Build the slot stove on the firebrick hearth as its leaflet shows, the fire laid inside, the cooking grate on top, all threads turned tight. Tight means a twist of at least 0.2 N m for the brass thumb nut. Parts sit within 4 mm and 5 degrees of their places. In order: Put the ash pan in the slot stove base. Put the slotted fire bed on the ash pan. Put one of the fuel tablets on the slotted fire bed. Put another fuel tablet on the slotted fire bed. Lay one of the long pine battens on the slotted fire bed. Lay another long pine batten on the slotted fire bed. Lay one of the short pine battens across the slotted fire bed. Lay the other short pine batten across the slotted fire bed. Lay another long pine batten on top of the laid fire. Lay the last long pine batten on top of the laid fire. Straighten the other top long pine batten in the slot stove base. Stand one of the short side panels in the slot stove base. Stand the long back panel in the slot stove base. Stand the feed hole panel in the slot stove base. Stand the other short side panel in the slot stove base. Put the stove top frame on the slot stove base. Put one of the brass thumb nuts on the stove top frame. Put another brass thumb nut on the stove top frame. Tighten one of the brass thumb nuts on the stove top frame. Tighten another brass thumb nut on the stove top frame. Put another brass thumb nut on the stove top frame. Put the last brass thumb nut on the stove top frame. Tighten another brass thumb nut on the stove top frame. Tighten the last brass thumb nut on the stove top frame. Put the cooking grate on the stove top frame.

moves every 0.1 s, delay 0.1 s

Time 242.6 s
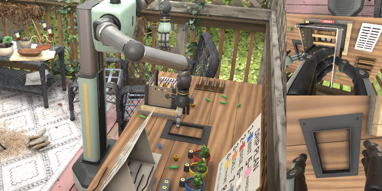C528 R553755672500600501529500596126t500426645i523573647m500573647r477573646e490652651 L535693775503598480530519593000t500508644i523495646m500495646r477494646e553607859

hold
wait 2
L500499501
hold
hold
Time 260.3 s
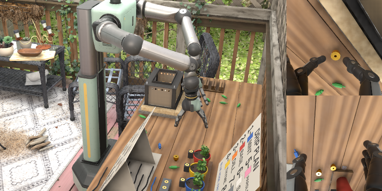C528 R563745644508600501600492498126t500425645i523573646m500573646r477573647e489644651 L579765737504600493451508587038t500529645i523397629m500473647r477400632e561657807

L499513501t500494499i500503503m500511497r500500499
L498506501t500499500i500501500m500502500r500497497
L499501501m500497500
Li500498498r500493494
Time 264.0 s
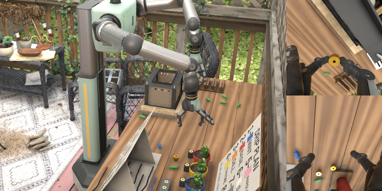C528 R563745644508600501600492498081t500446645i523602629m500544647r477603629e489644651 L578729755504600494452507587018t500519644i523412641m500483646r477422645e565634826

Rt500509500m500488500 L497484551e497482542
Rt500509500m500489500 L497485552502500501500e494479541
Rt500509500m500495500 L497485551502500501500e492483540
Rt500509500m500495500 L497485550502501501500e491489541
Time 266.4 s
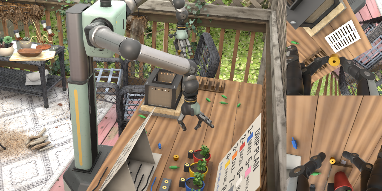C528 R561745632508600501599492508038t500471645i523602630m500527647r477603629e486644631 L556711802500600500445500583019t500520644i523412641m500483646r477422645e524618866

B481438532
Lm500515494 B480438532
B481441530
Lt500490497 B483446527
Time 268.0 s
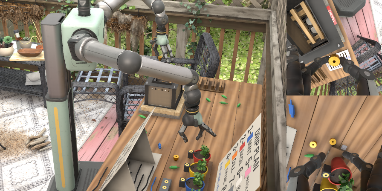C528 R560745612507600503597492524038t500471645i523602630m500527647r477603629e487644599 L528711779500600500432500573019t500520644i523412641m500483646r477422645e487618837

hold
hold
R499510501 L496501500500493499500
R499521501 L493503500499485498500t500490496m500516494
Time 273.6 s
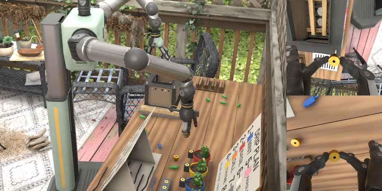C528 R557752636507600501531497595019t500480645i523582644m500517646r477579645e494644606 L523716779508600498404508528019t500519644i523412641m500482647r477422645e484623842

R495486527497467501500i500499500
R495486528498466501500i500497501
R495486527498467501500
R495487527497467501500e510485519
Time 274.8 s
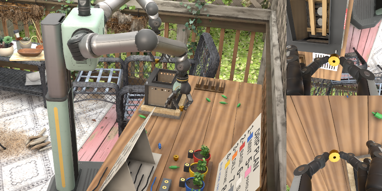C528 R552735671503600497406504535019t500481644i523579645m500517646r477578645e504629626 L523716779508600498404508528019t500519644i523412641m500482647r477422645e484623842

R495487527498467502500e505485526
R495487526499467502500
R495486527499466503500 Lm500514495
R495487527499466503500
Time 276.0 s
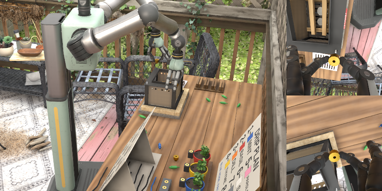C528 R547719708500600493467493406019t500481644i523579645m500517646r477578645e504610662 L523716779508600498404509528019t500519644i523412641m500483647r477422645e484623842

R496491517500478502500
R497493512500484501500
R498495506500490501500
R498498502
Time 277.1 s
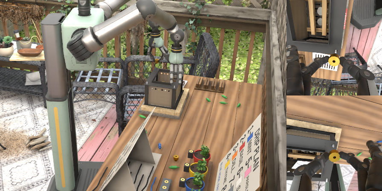C528 R546715715499600492498492400019t500481644i523579645m500517646r477578645e502608669 L523716779508600498404509528019t500519644i523412641m500483647r477422645e484623842

R498500498
hold
hold
R499501499 L499501499
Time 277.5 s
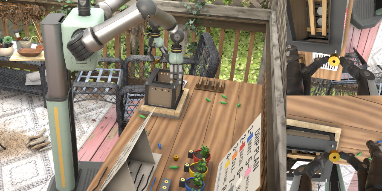C528 R546715715499600492498492400019t500481644i523579645m500517646r477578645e502608668 L523716779508600498404509528019t500519644i523412641m500483647r477422645e484623842

R500503499 L499504499
R500505499 L499505499
R500505499 L499505499
R500505498 L498505499
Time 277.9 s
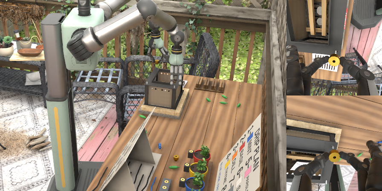C528 R547718715499600492498492400019t500481644i523579645m500517646r477578645e503609669 L523718779508600498404508528019t500519644i523412641m500483647r477422645e485624842

R500504498 L498504499
R499504499 L498504499
R499505499 L499504500
R499505499 L499505500
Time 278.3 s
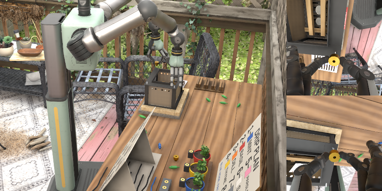C528 R547720715499600492498492400019t500481644i523579645m500517646r477578645e504610669 L523720779508600498404508528019t500519644i523412641m500483647r477422645e485625842

R499505499 L499505499
R498503499 L499503499
R497502498 L500501500
R497501499 L499501500
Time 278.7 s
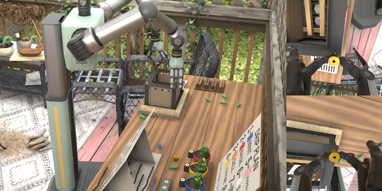C528 R547722715499600492498492400019t500481644i523579645m500517646r477578645e504612669 L523722779508600498404508528019t500519644i523412641m500483647r477422645e486626842

R497501499 L499501500
R498502499 L499502500
R499503499 L499502499
R499504499 L499503499
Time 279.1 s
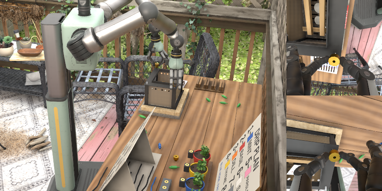C528 R546723715499600492498492400019t500481644i523579645m500517646r477578645e505612669 L523724780508600498404509528019t500519644i523412641m500483647r477422645e486627843

R499504499 L499504499
Re503506501 L498503499
hold
R498500498
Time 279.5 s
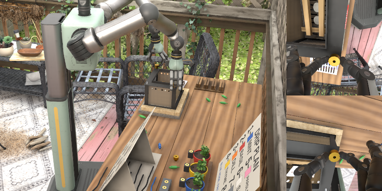C528 R547724715499600492498492400019t500480645i523579645m500517646r477578645e506614669 L523725780508600498404509528019t500520644i523412641m500483646r477422645e486628842

Lt500491497m500515494
R498500498500499500500
R499500498503480501500 L499500499498495500500
R499501497508457503500 L499500500495489501500e495503504
R499501497510444503500t500513496i500499501 L499500500494486502500t500490497m500515494
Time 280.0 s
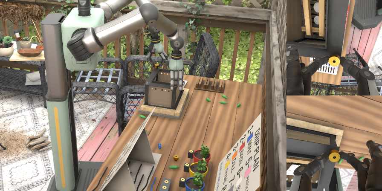C528 R547725715499600494510494401019t500481645i523579645m500517646r477578645e505613668 L523725780508600497404509525019t500520644i523412641m500483646r477422645e486628843

R499500497511444502500t500512496m500482493 L499500500494487502500
R500500498511478502500e507514469 L499500500495509500500
R497501496510523505500t500512495i500499500m500484493e513531456 L499500499497538497500
R497500495506549508500t500511496m500485494 L499500498500554494500
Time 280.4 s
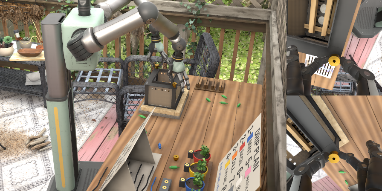C528 R547725715496599510561510421018t500481645i523578645m500516646r477578645e506616654 L523725780506599487404509525019t500519644i523412641m500483646r477422645e481630848

R496500497500554509500t500510496m500487495 L499500498502558492500e499498500
R495500499497556509500t500512495m500487495 L499500499502559491500
R495499500497555508500t500514495m500485495 L498500499503559491500
R495499500498556509500t500515494m500482493 L498500498503560491500e502495498
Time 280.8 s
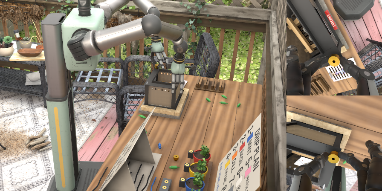C528 R547725714495599514485513402019t500480645i523577645m500516645r477578645e509624648 L523725780505599485457515589019t500519644i523412641m500483646r477422645e480630848

R495499501498555509500t500516494m500480492 L498500498503559491500
R495499501497555508500 L498500498503558491500e502504501
R496499502497556508500t500515494m500481492e503512498 L498500498503559491500
R496499503498555509500e503511500 L498500499503560491500
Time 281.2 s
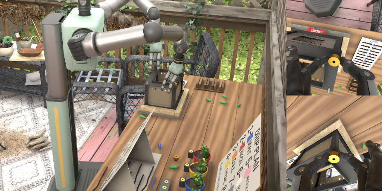C528 R547725714494599514417503445018t500481645i523577645m500516645r477578645e510629645 L523725780505599486542511590019t500519644i523412641m500483646r477422645e480630848

R497499503498555509500t500513495m500482493e503512500 L498500499503559491500
R497499503497556508500 L498500499503560491500
R498499503497555508500 L498500500503558492500
R499499504498554508500e502507502 L499500500502557492500t500489496m500515495e503505499
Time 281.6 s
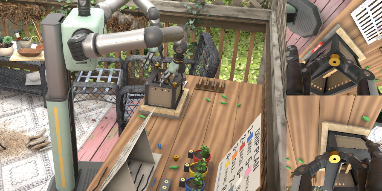C528 R546725714494599514401492514018t500482644i523577645m500517646r477578645e511633644 L523725780505599486594500534019t500520645i523412641m500484646r477422645e480629848

R499499504498555508500t500511496e501502502 L499500500503558491500
R500499504497555508500t500510497m500481492e501503502 L499500500503558491500
R501499503498556509500e501501504 L500500500503559491500m500514495
R501499503498556508500t500509497m500482492e501502503 L500500499502559491500
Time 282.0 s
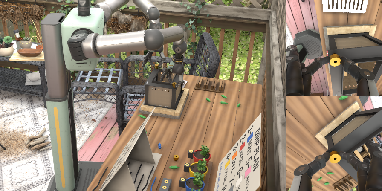C528 R546725714494599514452484586018t500482644i523577645m500518646r477578645e511635644 L522725780504599486581488442019t500521645i523412641m500485645r477422645e480628847

R502499503497556508500e501500502 L500499499502558491500e501503500
R503500502498555508500e501503502 L500499499503557491500t500486495e502508502
R503500501498555507500e500500500 L500500499503557491500m500515495
R503499499498557507500t500511497m500481492 L499500498503559491500
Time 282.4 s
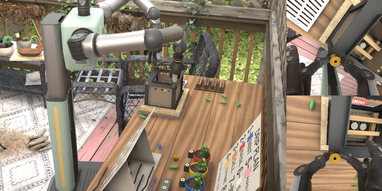C528 R545725715493599515521487597018t500481644i523577645m500517646r477578645e511635644 L523725780504599486517486403019t500521645i523412641m500485645r477422645e481629848

R503499499497555508500t500513496m500480491e500500500 L499499498502558491500
R503500498497556508500 L499499498502558491500
R502500497497554507500t500511496m500484493e501508498 L499500499503556492500t500489496m500513496
R501499496498537505500t500505498m500493498 L499499499502538495500t500495498i500499500m500506498
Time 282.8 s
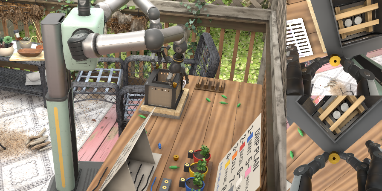C528 R546725716494599515591499541018t500480645i523577645m500516645r477578645e512637644 L523725780506599486427494432019t500520645i523412641m500484645r477422645e481629847

R500498496t500500499m500501501 L499498499t500501500m500501500
R500497496501486498500 L499497499499485502500m500500499e500498499
R500496496502462494500t500500499m500501500 L498497499498461505500t500501500
R500497497503450492500t500500499m500501500 L498497499498449507500t500501500i500501501m500499500
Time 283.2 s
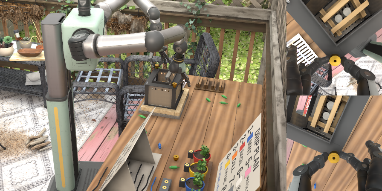C528 R547725715494599516595501530022t500478645i523577645m500518647r477578645e512637644 L523725780505599486418496442022t500522645i523412641m500483646r477422645e480628847

R499498500503446491500t500499500m500502499e498485505 L498498499497446508500t500502500i500502502m500499500e502503499
R498499500503446492500t500497500m500504499 L498499499497446508500t500504500i500501501m500498500
R498499500503445492500t500497500 L498499500497445508500m500498499
R499499499504446492500m500502500e497486506 L499500500497445508500i500499499
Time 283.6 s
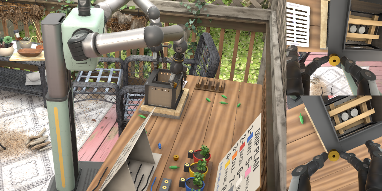C528 R546724715494599515547489588026t500477644i523577645m500520646r477578645e510631645 L523724780505599486483487402026t500524645i523413641m500480646r477422645e480629848

R499499499504446492500t500499500i500511494m500502500r500511494 L499499499497446508500t500501499i500493495m500498500r500490495e502502499
R499499499503446492500i500514492m500501501r500515491 L498499498497446508500i500494496m500498501r500486492
R498499499503446491500i500514492m500501501r500516491 L498499498497446508500t500499499i500487491r500486492
R498499498503447492500t500500501i500512492r500515490 L499499499498447508500t500499500i500492494r500487492e502503500
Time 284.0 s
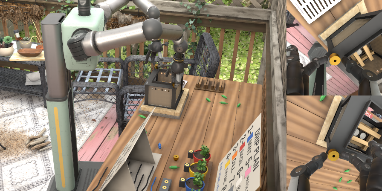C528 R546724715493599515467483593030t500475644i523585641m500522646r477586641e509624648 L523724780505599485562485423030t500526645i523411640m500478646r477415641e480631849

R498499498503446492500i500510494r500511492 L499499499498446508500r500490493
R499499499503446492500i500508494e495485511 L499499498497446508500i500496497r500491493
R499499499503447492500i500507495r500504497 L499499498497446508500i500496497r500494495e502502499
R499499499503446492500e498493506 L499499499497445508500i500496497
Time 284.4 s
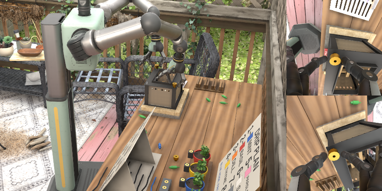C528 R546724715493599515409488540031t500475645i523598633m500523647r477601631e507618651 L523725780505599485599494491030t500525645i523404635m500477646r477402633e480633849

R499499498503446492500e501502500 L499499499497447508500i500496496m500499500
R499500498504446492500 L499499498497446508500i500496496
R499500498503447492500e500500501 L499499498498447508500
R499499499503446491500e502504500 L499499499497446508500
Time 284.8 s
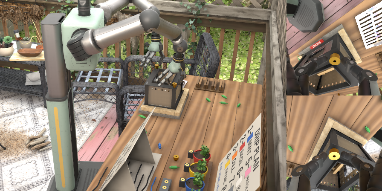C528 R546724715493599515413501451031t500475645i523602629m500523647r477602629e506616652 L523724779505599485567507574031t500525645i523399630m500476646r477397629e480635849

R499499499503446492500 L500499499497446508500
R499499499503446492500e501501502 L499499499497445508500e502501499
R499499499503447492500e502505498 L499499499497447508500
R499500498503446492500 L499499499497446508500
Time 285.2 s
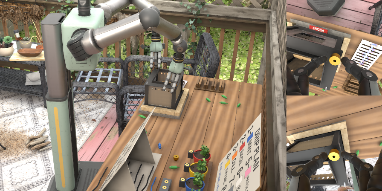C528 R546724715494599514476513404031t500475645i523602629m500523647r477602629e506616652 L523724780506599485491515598031t500525645i523398629m500476646r477397629e480636850

R500499498503446492500e500500502 L499499499497447508500
R500499500503445492500e502505499 L499500500497446508500
R499501500503447492500t500502500m500499500 L499501499497446508500t500499500
R499501499503447492500t500505500m500495500 L499501499497447508500t500496500m500504500e502501499
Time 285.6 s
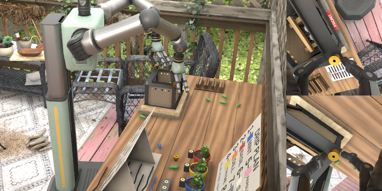C528 R546724715494599515546515413031t500475645i523602629m500523647r477602629e506616652 L523725780506599485428514568031t500525645i523398629m500476646r477397629e480637850

R499501499503448492500t500506500 L499500499497448508500t500495500
R498500499502465495500t500503500m500498500 L499499499498465505500t500495500m500504500
R499499499501486498500t500506498i500499501m500493497r500499501 L499500499500486502500t500496500m500504500
Rt500511495i500496503m500484493r500494505 Lt500495499i500501501m500507498r500501501
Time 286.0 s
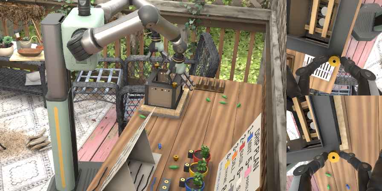C528 R546725715494599515593510465024t500478646i523602629m500519647r477602629e505612655 L523725780506599485400506503023t500521645i523398629m500480646r477397629e481638850

Rt500513494i500493506m500482492 Lt500487495i500504504m500520492r500505504
R499499498500502500500t500515494m500480492r500494505 L499499499500502500500t500481491i500506505m500528486r500506505
R499499498499520503500t500518492i500494505m500476488r500494505 L499499499501519497500t500482492i500506505m500524488r500506505
R499499498498543506500t500521491i500494505m500472486r500494505 L499498499502542494500t500482493i500506505m500524489r500506505
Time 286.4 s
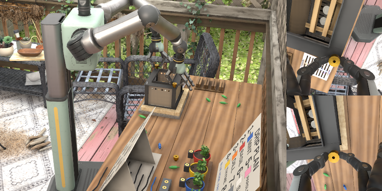C528 R547725715494599515593511465019t500480644i523597634m500517645r477597634e505612655 L523725780505599486400506504019t500519644i523400632m500483645r477401632e481638850

R499499498498555508500t500522490i500494505m500471485r500493505 L499498498503554492500i500506505m500525489r500506505e501495499
R498499498497558509500m500471486 L499498498503557491500i500507505r500507505
R498498499497558509500i500497502 L499498498503558491500r500506504
R498498499497558509500r500497502 L499499498503557491500e501496498
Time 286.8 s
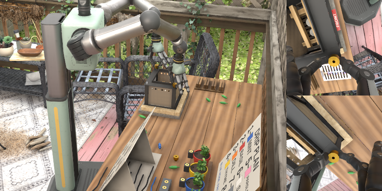C528 R547725715495599515534516407019t500480644i523589640m500516645r477589640e508620650 L523725780505599486437514576018t500519644i523409639m500483646r477409639e481637849

R498499499498557508500 L499499498503556491500t500485494i500505503m500523489r500504502
R497499499498558508500 L498498498503557491500t500486495i500505503m500522491r500504502
R498498500497558509500 L498499498503557492500i500505503m500521491r500504502e501497499
R498499500497557509500 L498499498503557492500i500504502r500505502
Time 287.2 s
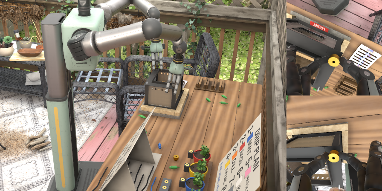C528 R546725714495599515459511410018t500480644i523587641m500516645r477587641e509625646 L523725780505599486507513599018t500519644i523413641m500483646r477414641e481636849

R497499500498558508500 L498498498503558491500t500487495m500520491r500505502
R497499500498557508500t500519492m500471486 L498499498503557492500i500503501m500519492r500505502e501497500
R498499500497557509500 L498499499503556492500t500487496i500503501m500518493r500504502
R498499500497558509500e503512502 L498499499503558492500i500503501e501495499
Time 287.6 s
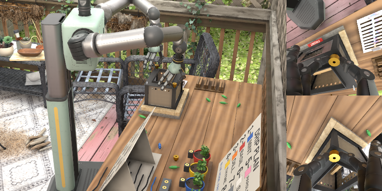C528 R546725714495599515402497483018t500482644i523587641m500517646r477587641e511634644 L523725780505599486586503551018t500519644i523418643m500483646r477420644e481634849

R498499501497558509500t500517493m500472486e501503502 L498499499503558491500t500487495i500504501
R498499501497558509500t500516494m500473487 L499499499503557491500t500487495m500516493
R498499501497559509500t500515495m500474488e501501503 L499499499503558491500t500488495m500515494e501496498
R498499501498558509500t500514495e501502503 L499499499503557491500m500514495
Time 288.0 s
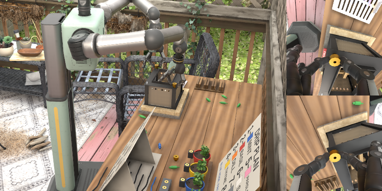C528 R546725714495599514418487556018t500482643i523587641m500518646r477587641e511636644 L523725780505599486597492478019t500520645i523422645m500484645r477422645e480633849

R499499501498557508500m500475488e500498502 L499499499503556491500t500486495m500516495
R499499501498558508500t500513496m500476489e500499501 L499499499503557491500t500484494m500518493
R499499501498558509500t500511496m500478489e501501503 L499499499503558491500
R500499501498557509500m500479490e501503502 L499499499503557492500
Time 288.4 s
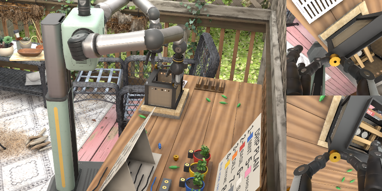C528 R546725715495599514503486599018t500482644i523587641m500518647r477587641e511635644 L523725780505599486535485408019t500520645i523423645m500484645r477422645e480630848

R500499501498557508500t500511497e501503502 L499499499503556492500
R500499500498557508500e500501499 L499499499502556491500
R500499499498558508500e500501500 L499499499502558491500
R500499499497557508500t500510497i500501499m500483493 L499499499503556492500t500487495m500515495
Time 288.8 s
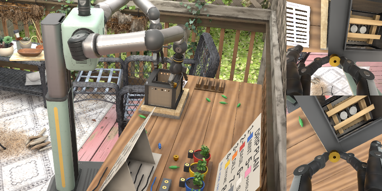C528 R546725715494599515578495562019t500481644i523587641m500517646r477587641e511636644 L523725780506599486453490412018t500520645i523423645m500484645r477422645e480629848

R500499499498539505500t500504498i500501500m500493497 L499498499502538495500t500495498m500506498
Rt500500499m500501500 Lt500501500m500501500
R499498499501484497500i500501499e499493501 L499497499499485502500m500500499
R499497499502460494500t500500499m500501500 L499497499498460505500t500501500m500500499
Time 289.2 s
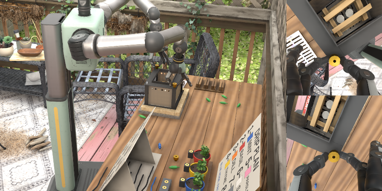C528 R547725715494599515598502522021t500479645i523586642m500517646r477587641e512638644 L523725780505599486419496441020t500520645i523423645m500482646r477422645e480629847

R499497499503448492500i500499501m500501500 L498498499497448507500t500501500m500500499e501501500
R499498499503447492500t500499500i500498502m500503500 L498499500497447508500t500503500i500497499m500498500r500497499
R499499499503447492500t500498500i500498501m500504500e498487506 L499498499497446508500t500504499m500498500
R499500499503446492500t500498500i500501500m500503500 L499499499497446508500
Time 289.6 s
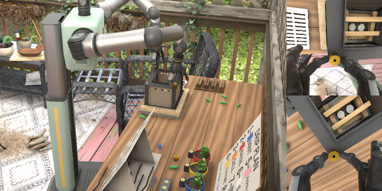C528 R546724715494599515553490584025t500477644i523586642m500520646r477587641e510631645 L523725780505599486485487402025t500523645i523422644m500480645r477421645e480630848

R498499499503445492500m500501500 L499499499497446508500t500502500i500488494m500498501r500489493
R498499500503447492500i500507496m500501500r500505496e497485508 L498499499497447508500i500486492m500498501r500484490e502502499
R498499500503446492500i500511492r500508494 L498499499498445508500i500486492r500484489
R498498499503445491500i500510493r500512491 L498499499498445508500t500499500i500487491r500488492
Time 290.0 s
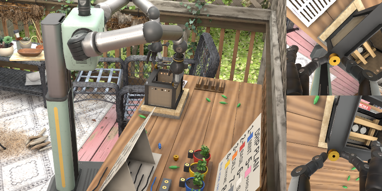C528 R546724715494599515474484595029t500476644i523589640m500522646r477588640e509624648 L523725780505599486562485423030t500526645i523410639m500478646r477409638e480631849

R498499498503446492500i500509493m500501500r500511491 L499499498497446508500i500490492r500492494e502503499
R499500498503446492500i500507494r500508493e496486510 L499499498497446508500r500495496
R499500498503446492500i500505496r500505496 L499499499497446508500
R499499499503447491500 L499499499497447507500i500496496r500499499
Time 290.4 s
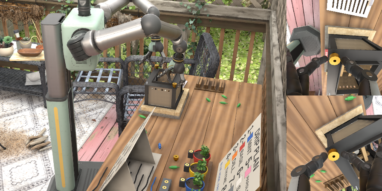C528 R546724715494599515412488546030t500476644i523598633m500523646r477600631e507618651 L523725780505599486600494492030t500525645i523401633m500478646r477399630e480633849

R499499499503446491500r500502499e498494506 L499499499497446508500i500496496r500498498e502502499
R499499498503446492500i500502498e500500502 L499499499497446508500
R499499498503447492500e501502501 L499499498498446508500
R499499498503447492500e501501501 L499499498498446508500
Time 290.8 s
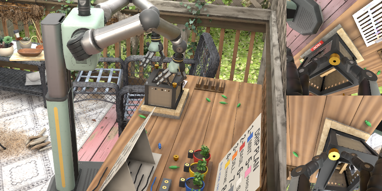C528 R546724715494599515406500467030t500476644i523602630m500523646r477603629e506616651 L523725780506599486574506567030t500525645i523402633m500478646r477399631e481634849

R499499499503446492500e501502501 L499499499497446508500
R499499499502446492500e501503501 L499499499497447508500i500496496
R499499499503446491500e501501502 L499499499497446508500
R500499499503447492500e501501501 L499499499497447507500
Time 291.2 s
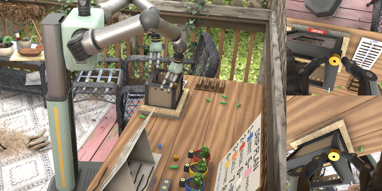C528 R546724715494599515451510414030t500476644i523602629m500523646r477602630e506616651 L523725780505599486511513599030t500525645i523402633m500478646r477399631e481635849

R500499498503446492500e501502501 L499499499497446507500
R499500499503445492500e501502502 L499499499497445508500i500494494
R499500499503446492500e501502501 L499499499497445508500
R499500499503446492500m500499500 L499500499497446508500t500499500i500495496r500498498
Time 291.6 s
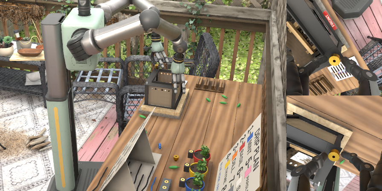C528 R546725715494599515539516409030t500476644i523602629m500523646r477602630e506616652 L523725780505599486428514568030t500525645i523402633m500478646r477399631e481636849

R499501500503446492500t500503500m500496500 L499501500497447508500t500495500m500504501
R499501500503447492500t500504500 L499501500497447508500e502504499
R499500500502464494500m500496500 L499501500498464505500t500495500m500505500
R499499499501486497500t500504500m500496500 L499499499499486502500t500494498i500501500m500509497r500498498
